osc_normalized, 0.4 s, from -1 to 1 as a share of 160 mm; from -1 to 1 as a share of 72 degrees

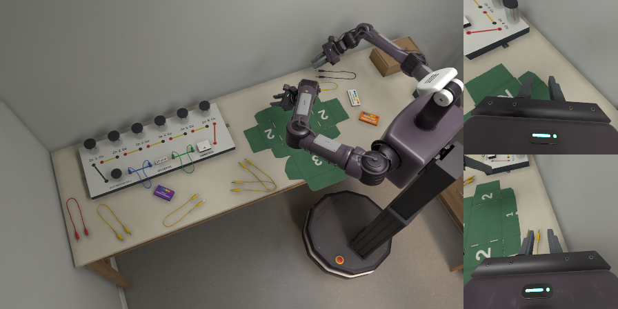R 679 -230 1002, 38 66 -64, 86 -51 -1, 27. L 657 87 1004, 69 25 -67, 42 -90 9, 32. Base. Camera -29 990 2612, 34 -30 -89, -67 -74 0

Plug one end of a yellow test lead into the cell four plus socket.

[0.004, 0.002, -0.003, 0.000, 0.000, 0.000, 0.50, 0.004, 0.002, -0.003, 0.000, 0.000, 0.000, 0.42, -0.219, -0.603, -0.036]
